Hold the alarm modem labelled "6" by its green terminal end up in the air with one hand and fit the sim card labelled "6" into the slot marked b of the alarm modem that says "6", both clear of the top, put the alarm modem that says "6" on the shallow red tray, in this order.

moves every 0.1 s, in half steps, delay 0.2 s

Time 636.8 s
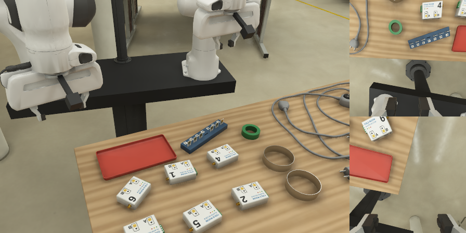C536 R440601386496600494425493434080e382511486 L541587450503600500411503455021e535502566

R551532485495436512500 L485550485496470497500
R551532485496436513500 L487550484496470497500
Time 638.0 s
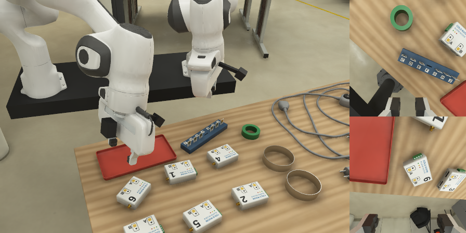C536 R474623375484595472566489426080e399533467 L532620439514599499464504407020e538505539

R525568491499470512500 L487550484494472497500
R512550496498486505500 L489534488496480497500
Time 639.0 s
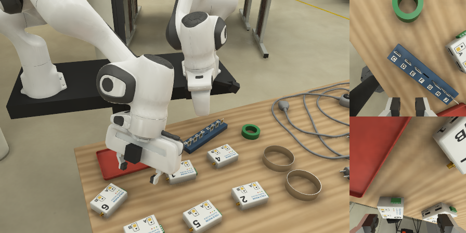C536 R482638373482593467587500451080e407546462 L529632435517599498488500401020e540509527

R443510473500508500500
R442516472500508500500
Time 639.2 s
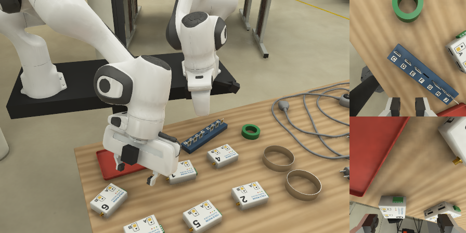C536 R479639372481593468586500450080e406546462 L529632435517599498488500401020e540509527

R461530482500506500500
R483544493
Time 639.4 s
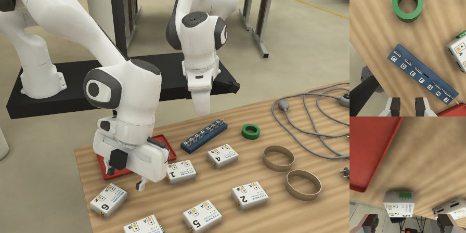C536 R472640368480593468585500447080e404545461 L529632435517599498488500401020e540509527

R496546500
R497532499500500500460
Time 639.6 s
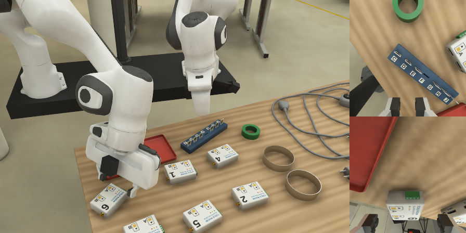C536 R468644367480593469584500445080e403546459 L529632435517599498488500401020e540509527

R500516500500500500460
R503506501500500500460
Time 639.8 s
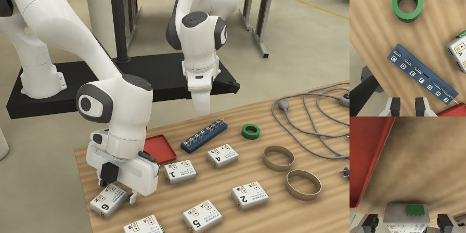C536 R468649367479593469584500445080e403548458 L529632435517599498488500401020e540509527

hold
hold
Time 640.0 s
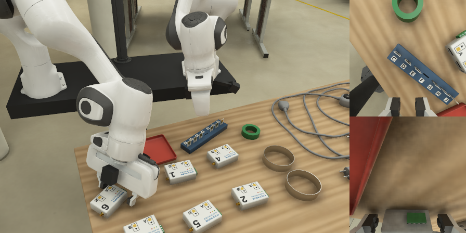C536 R468650367479593469584500445080e403549458 L529632435517599498488500401020e540509527

R500500500500500500460
R500496500500500500490 L500500500500498500500
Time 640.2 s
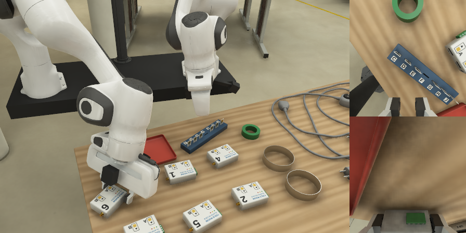C536 R468650367479593469584500445055e404549458 L529632435517599498488500401020e540509527

R501472502500502500490 L504502500498490501500
R504446503501504497490 L508502498497480504500
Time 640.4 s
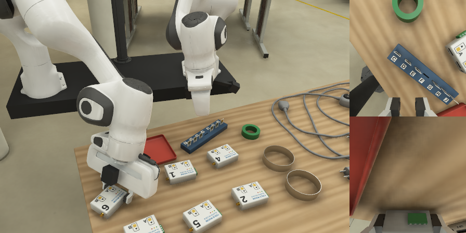C536 R468650367479593469584500445055e404549458 L529632435517599498489500401020e540509527

R509432509505518488500 L511502499498474505500
R511438517511532483500 L512500498498472505500
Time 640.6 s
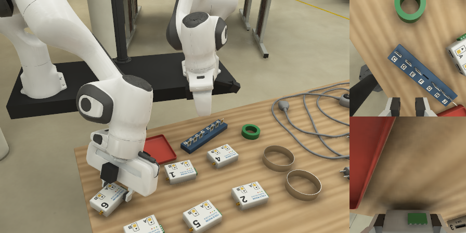C536 R468646367479593469583500444055e403548458 L530632435516599498494499400020e540509527

R513454520514540479500 L512502498499474503500
R517468523514542479500 L511502499499474503500
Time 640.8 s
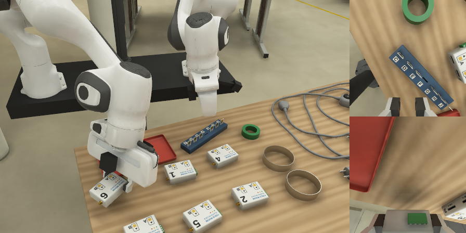C536 R469639368482595473578497437055e402544460 L531632435514599499504498400020e540510527

R516480521517544480500 L509502500497474504500e484500499
R516480521518544482500 L512502501498474505500e467500502
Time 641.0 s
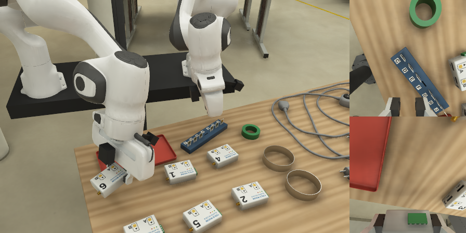C536 R471634371486597480566494425055e400542461 L532632435514599500515498401020e541510526

R516482521517544484500 L510500497500476504500e462500502
R518486522518542486500 L512500496499474503500e462502500
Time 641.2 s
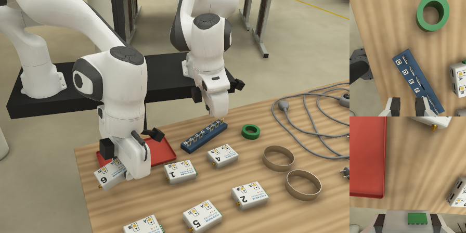C536 R473632373491599489552495415055e400541461 L534633435512599500525498403020e539510526

R518484522519542488500 L511500499498474501500e462504500
R513484520521544489500 L509502500498474501500e462504500
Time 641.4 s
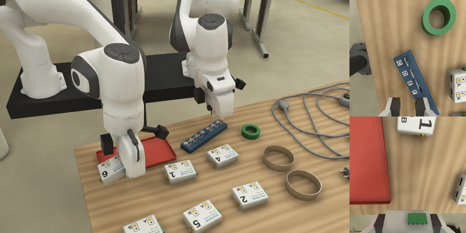C536 R475630376495600496536498407055e399541460 L535633434509600502535498406020e535510526

R516484521522544491500 L511502499499474503500e461506498
R516484521523542492500 L510502497499474503500e461508498
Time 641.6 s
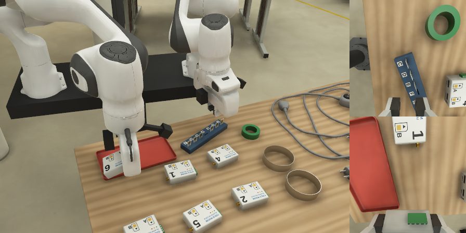C536 R477629378500600504520504402055e399541460 L536633434508600502544498410020e531510527

R517484523522542495500 L511504499501474502500e460510496
R517484523523542497500 L509508500501476502500e461512494
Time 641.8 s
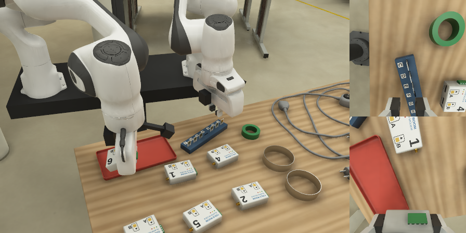C536 R478627381505599513503513401055e398541460 L537633434506600502554499416020e527511526

R518484522527540499500 L508516498501480502500e468514487
R517484520527540499500 L506524499500486500500e477516483
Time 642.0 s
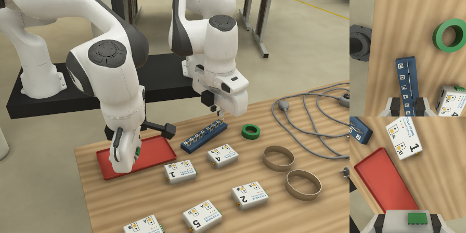C536 R480625383509598520487521403055e398542459 L538633434505600503562499421020e523512526

R516484521528540501500 L504518498500492500500
R515482524529540503500
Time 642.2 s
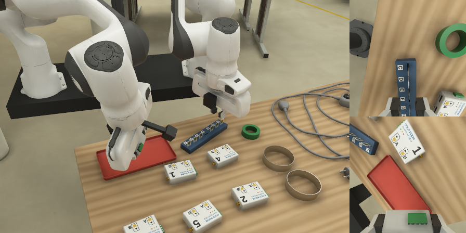C536 R482623385513595528471531409055e399543459 L539635434504600504567500426020e519513525

R516484521530538505500
R516486521531538507500 L501500502
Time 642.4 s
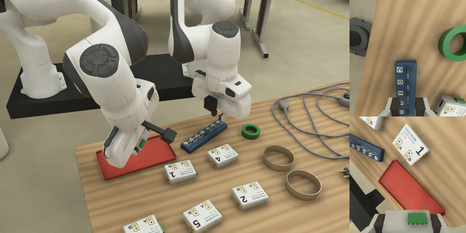C536 R484621388518592536457540419055e399544458 L539637434504600504569500428020e518515523

R516484521531538507500
R515484519529532508500
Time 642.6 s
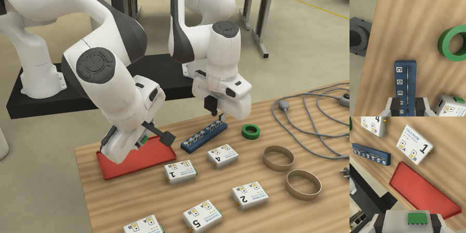C536 R486620391522588543445547432055e399545457 L539637434504600504569500428020e518515523

R508490511519518506500
hold
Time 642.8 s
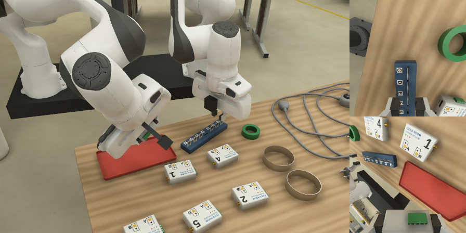C536 R487618393526583549434553446055e399546457 L540637434504600504569500428020e518515523

hold
hold
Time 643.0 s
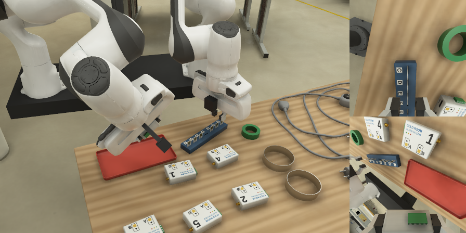C536 R488617394527581553430554453055e399548456 L540637434504600504569500428020e518515523

L500518500e483512489
L500536500e467524479
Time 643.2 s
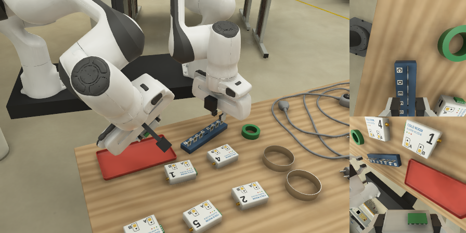C536 R488617394527581553431554453055e399548456 L540637434504600504569500428020e518515523

L499538498e468526478
L502528499500500500480e480520483
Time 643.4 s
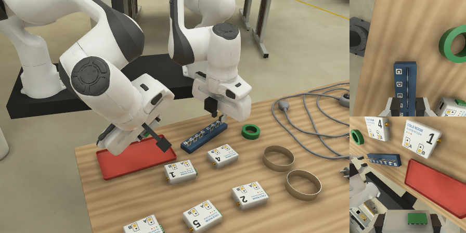C536 R488617394527581553431554452055e399548456 L540640434504600504569500428020e517516523

L501516502
hold
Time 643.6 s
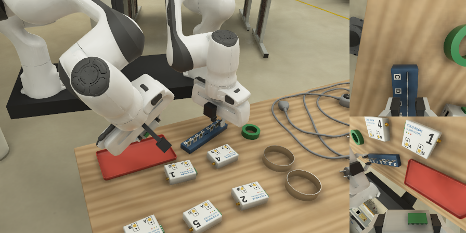C536 R488617394527581553431554452055e399548456 L540643434504600504569500428020e513519520

hold
hold
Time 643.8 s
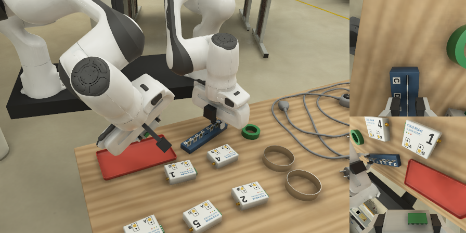C536 R488617394527581553431554452055e399548456 L540645434504600504569500428020e512520519

hold
L500496500
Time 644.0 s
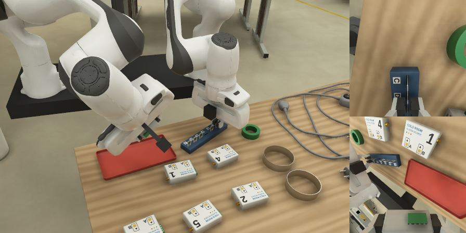C536 R488617394527581553431554452055e399548456 L540645434504600504569500428000e512520519

L500478500e494494514
L499456498500502500500e493486526
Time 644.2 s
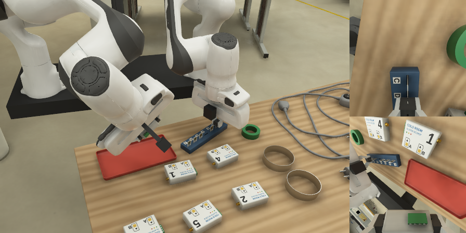C536 R488617394527581553431554452055e399548456 L540645434504600504569500428000e512520519

L487442493495514507500e516472535
L480442488490526512500
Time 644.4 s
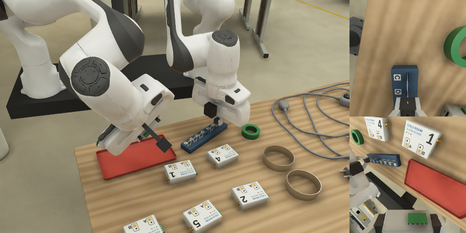C536 R488617394527581553431554452055e399548456 L540641434504600504569500427000e511519520

L475452486488534515500
L469466484486540516500
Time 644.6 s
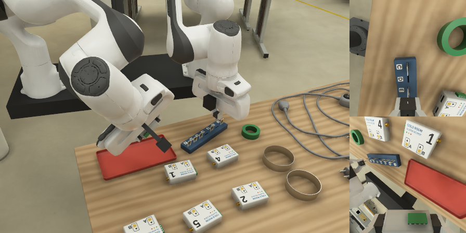C536 R488617394527581553431554452055e399548456 L538635433500600501563500423000e513516524

L468472483483540516500
L468474483481538515500
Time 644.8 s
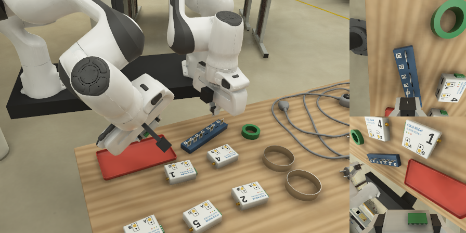C536 R488617394527581553431554452055e399548456 L535630431494600496551500414000e518513527

L469476484479538516500
L469476484478538514500
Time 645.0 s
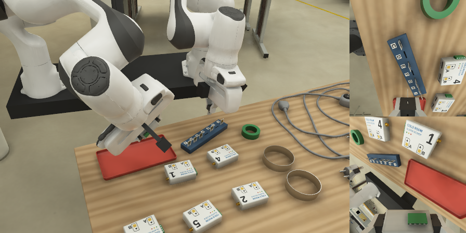C536 R488617394527581553431554452055e399548456 L531627429487599491537496407000e521511529

L469476484477538512500
L469476484476536510500
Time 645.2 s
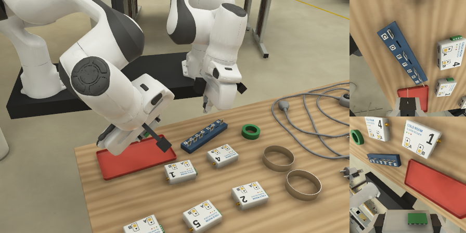C536 R488617394527581553431554452055e399548456 L528624427480597485523490403000e525510530

L471476484474536511500
L469474484473536509500
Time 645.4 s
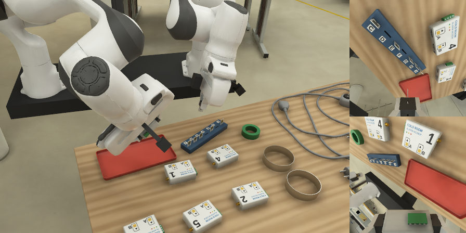C536 R488617394527581553431554452055e399548456 L524622426473594480509481402000e527509531

L469476484472534508500
L469476484470534507500
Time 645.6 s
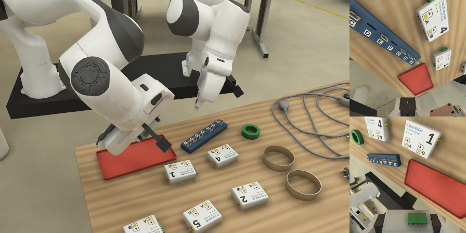C536 R488617394527581553431554452055e399548456 L521619424466591474496471404000e528508532

L469476484470534507500
L469474484469534505500
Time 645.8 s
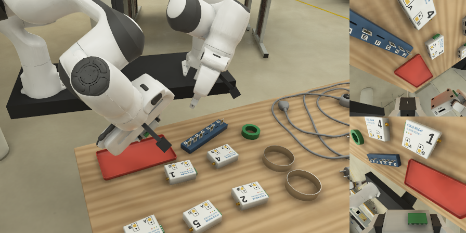C536 R488617394527581553431554452055e399548456 L517616422460587469485461409000e529508533

L469474484468532503500
L469476484466530504500
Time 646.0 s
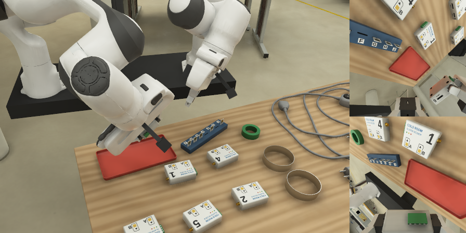C536 R488617394527581553431554452055e399548456 L514613420454582465474450418000e529508533

L471476484465528502500
L471476484464528501500
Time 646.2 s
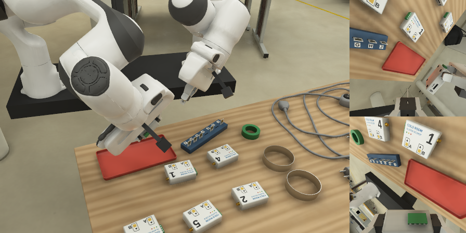C536 R488617394527581553431554452055e399548456 L511610419448576460465439429000e530507533

L466476482462528502500
L459482478462526500500
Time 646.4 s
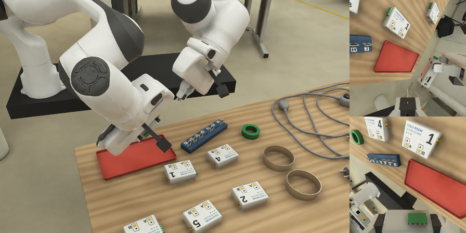C536 R488617394527581553431554452055e399548456 L507608417444570456458430442000e530507533

L451496471466522500500
L447510467473516501500
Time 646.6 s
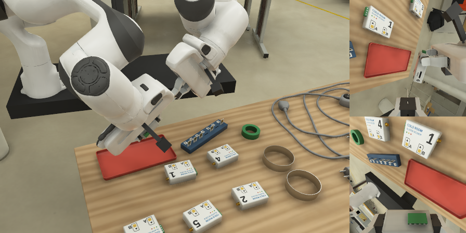C536 R488617394527581553431554452055e399548456 L503605415438563453453422458000e530508533

L454520472484508499500
L467520481
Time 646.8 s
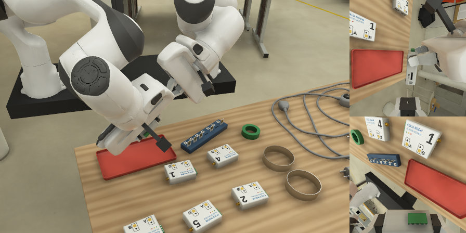C536 R488617394527581553431554452055e399548456 L498605411435557450450418472000e528509531

L484512490
hold
